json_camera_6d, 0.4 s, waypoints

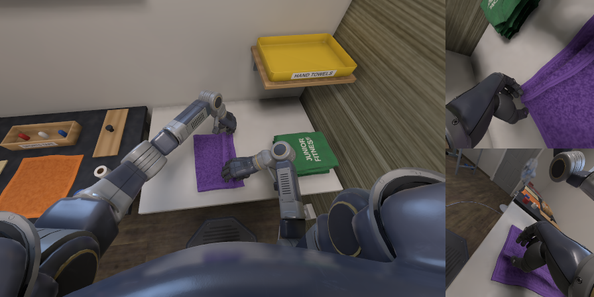R 41 128 667, -27 51 82, -96 -4 -29, 31, tips 15 24 124, 21 70 126, 4 70 125, -13 70 122, -28 72 109. L 3 -83 791, -30 34 89, -95 -5 -30, 32, tips 15 -23 124, 21 -70 125, 4 -70 125, -13 -70 121, -28 -72 110. Base. Head -6 60. Camera 1510, 0 -50 -87
{"right": {"position": [0.041, 0.128, 0.667], "rotation": [0.112, 0.861, -0.496, -0.958, -0.040, -0.286], "gripper": 0.031, "thumb": [0.015, 0.024, 0.124], "index": [0.021, 0.070, 0.126], "middle": [0.004, 0.070, 0.125], "ring": [-0.013, 0.070, 0.122], "little": [-0.028, 0.072, 0.109]}, "left": {"position": [0.003, -0.083, 0.791], "rotation": [0.056, 0.937, -0.344, -0.953, -0.053, -0.300], "gripper": 0.032, "thumb": [0.015, -0.023, 0.124], "index": [0.021, -0.070, 0.125], "middle": [0.004, -0.070, 0.125], "ring": [-0.013, -0.070, 0.121], "little": [-0.028, -0.072, 0.110]}, "base": [0.000, 0.000, 0.000], "head": [-0.106, 1.048]}

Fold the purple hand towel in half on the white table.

{"right": {"position": [0.035, 0.118, 0.648], "rotation": [0.111, 0.861, -0.496, -0.979, 0.008, -0.205], "gripper": 0.031, "thumb": [0.015, 0.023, 0.124], "index": [0.021, 0.070, 0.125], "middle": [0.004, 0.071, 0.125], "ring": [-0.012, 0.071, 0.122], "little": [-0.028, 0.072, 0.109]}, "left": {"position": [-0.006, -0.093, 0.771], "rotation": [0.076, 0.931, -0.356, -0.972, -0.010, -0.235], "gripper": 0.032, "thumb": [0.015, -0.023, 0.124], "index": [0.021, -0.070, 0.125], "middle": [0.004, -0.070, 0.126], "ring": [-0.012, -0.070, 0.121], "little": [-0.027, -0.072, 0.110]}, "base": [0.000, 0.000, 0.001], "head": [-0.106, 1.048]}
